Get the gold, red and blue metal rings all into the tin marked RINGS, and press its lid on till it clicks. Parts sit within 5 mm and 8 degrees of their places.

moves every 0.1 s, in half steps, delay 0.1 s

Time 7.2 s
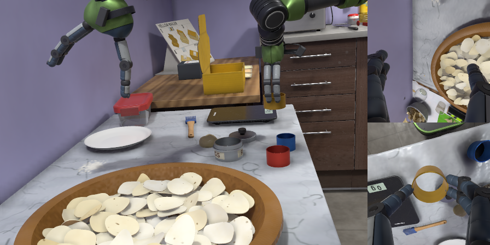C516 R556560514499600500472500404053t500466645i512536647m488536647e636487517 L455525436453588508587548485126t500575645i512426647m488426647e551462419

R374488368500448500500
R376498366500448500500
R384506375500452500500
R397512387499456502500
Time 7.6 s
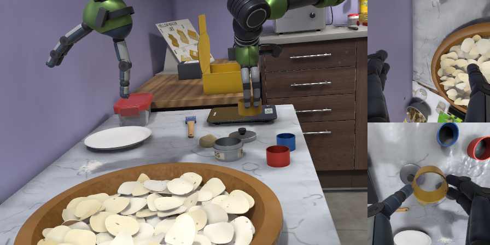C516 R536559493500600501501501400053t500466645i512536647m488536647e616485510 L455525435453588508587548485126t500575645i512426647m488426647e551462419

R421518413497468500500
R443522439497480500500
R470516467
R486508485499496502500
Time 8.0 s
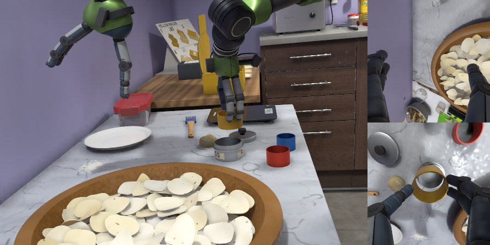C516 R523562479500600501519501402053t500466645i512536647m488536647e600479500 L455525435453588508587548485126t500575645i512426647m488426647e551462419

R498502496
hold
hold
hold
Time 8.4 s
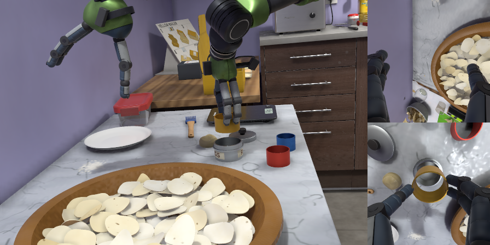C516 R521563478500600500520500402053t500466645i512536647m488536647e597478498 L455525435453588508587548485126t500575645i512426647m488426647e551462419

hold
hold
R500498503
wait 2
R501514506
R501530508
R501542508
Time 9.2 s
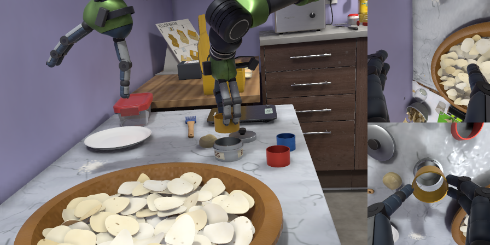C516 R521563478500600500520500402053t500466645i512536647m488536647e597478498 L455525435453588508587548485126t500575645i512426647m488426647e551462419

R501544506
R502538501
R502534501
R502532501
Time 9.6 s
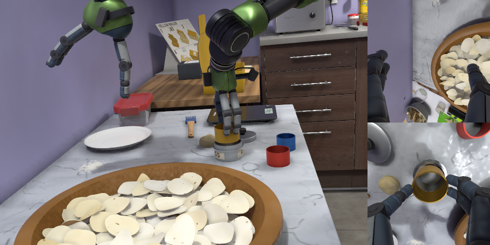C516 R521570479500600500520500402053t500466645i512536647m488536647e594476496 L455525435453588508587548485126t500575645i512426647m488426647e551462419

R502528501
R503520502
hold
hold
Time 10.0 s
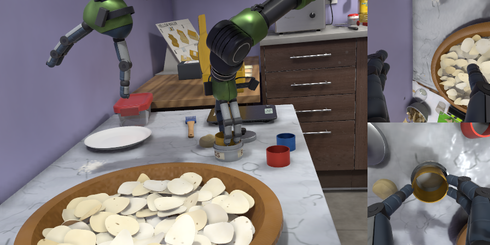C516 R521575479500600500520500402053t500466645i512536647m488536647e590473495 L455525435453588508587548485126t500575645i512426647m488426647e551462419

hold
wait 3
R504496501
hold
hold
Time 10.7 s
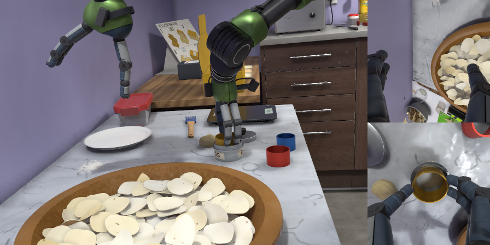C516 R521576479500600500520500402053t500466645i512536647m488536647e590473494 L455525435453588508587548485126t500575645i512426647m488426647e551462419

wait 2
Rt500505499i500496499m500496499
R502492501t500499500i500499500m500499500
R502478501t500498500i500502500m500502500
R507460498t500497500i500503500m500503500
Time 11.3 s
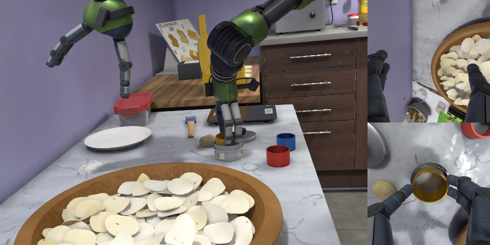C516 R521575479500600500520500402054t500465645i512536647m488536647e590474495 L455525435453588508587548485126t500575645i512426647m488426647e551462419

R525438486t500497500i500504500m500504500
R553428470t500492500i500508500m500508500
R588446446t500488500i500510500m500510500
R616476430
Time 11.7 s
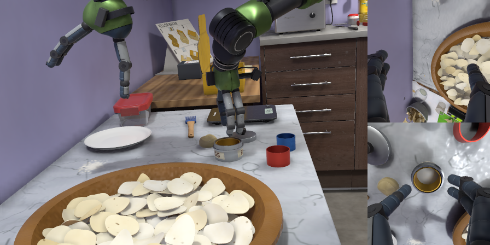C516 R524567477500600500520500402063t500461645i512540647m488541647e598478497 L455525435453588508587548485126t500575645i512426647m488426647e551462419

R622512424
R612536432
R583548450
R554548468
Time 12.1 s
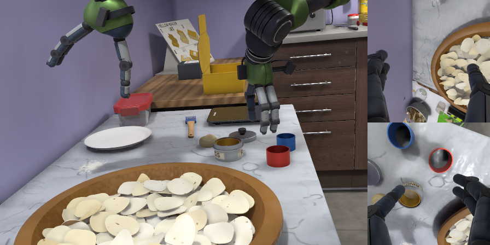C516 R541566466499600501520501402080t500451645i512548647m488548647e610482498 L455525435453588508587548485126t500575645i512426647m488426647e551462419

R529534484
hold
hold
hold
